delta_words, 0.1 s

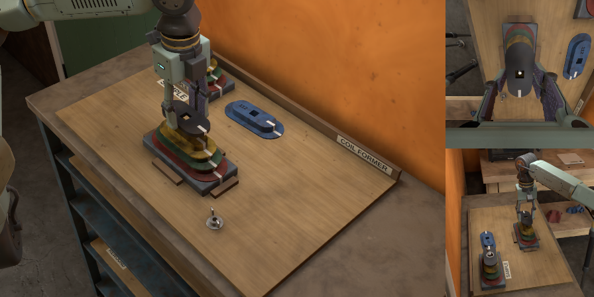R -67 604 722, 0 100 0, 74 0 67, 49. Base. Camera 739, 0 69 72, 100 0 0

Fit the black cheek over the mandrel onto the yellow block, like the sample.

R right 1 down 14 near 1 close 10 B500500500
